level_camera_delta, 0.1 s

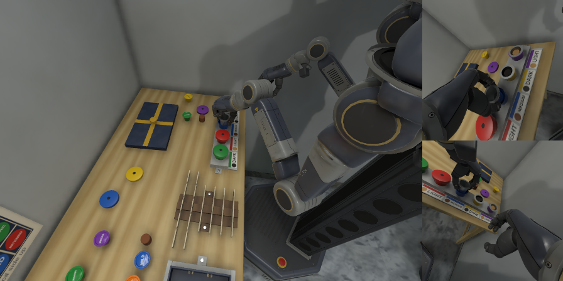R 252 485 660, -2 100 1, -95 -2 30, 33, tips 15 23 124, 24 71 126, 7 71 126, -9 40 66, -21 39 60. L 77 531 551, -1 100 1, 68 2 -74, 32, tips 15 -23 125, 24 -70 126, 6 -71 126, -10 -42 57, -21 -41 52. Base. Camera 595, 3 77 64, 100 -4 0

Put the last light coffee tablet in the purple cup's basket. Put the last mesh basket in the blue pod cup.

R500500500500500500501t500500500i500500500m500500500r500500500l500500500 L500500500500500500508t500504500i500495500m500495500r500500500l500500500 B500500500
